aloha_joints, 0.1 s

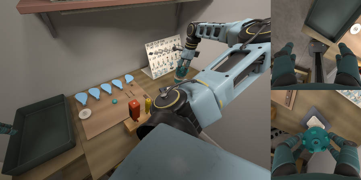R joints 52 135 -79 82 119 -78 37, 94 -708 1028, -1 0 -100, -1 -100 0, 61, tips 20 -38 131, 19 40 131, -19 38 131, -19 -39 131. L joints 106 18 -92 76 -76 96 -31, 509 46 1079, 0 0 -100, 0 -100 0, 112, tips 19 66 131, 19 -66 131, -19 -66 131, -19 66 131. Torso joints 700. Base. Head -62 45. Camera 90 -74 1403, 33 -62 -71, -88 -47 0
[1.847, 0.310, -1.606, 1.332, -1.326, 1.680, -0.540, 1.00, 0.019, 0.066, 0.131, 0.019, -0.066, 0.131, -0.019, -0.066, 0.131, -0.019, 0.066, 0.131, 0.904, 2.359, -1.375, 1.429, 2.070, -1.359, 0.645, 0.55, 0.020, -0.038, 0.131, 0.019, 0.040, 0.131, -0.019, 0.038, 0.131, -0.019, -0.039, 0.131, 0.700, 0.000, 0.000, 0.000, -1.081, 0.784]

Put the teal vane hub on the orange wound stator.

[1.847, 0.311, -1.606, 1.333, -1.326, 1.680, -0.540, 1.00, 0.019, 0.066, 0.131, 0.019, -0.066, 0.131, -0.019, -0.066, 0.131, -0.019, 0.066, 0.131, 0.910, 2.357, -1.389, 1.439, 2.066, -1.344, 0.649, 0.42, 0.019, -0.018, 0.127, 0.021, 0.007, 0.123, -0.017, 0.006, 0.123, -0.017, -0.007, 0.123, 0.700, 0.000, 0.000, 0.000, -1.081, 0.784]
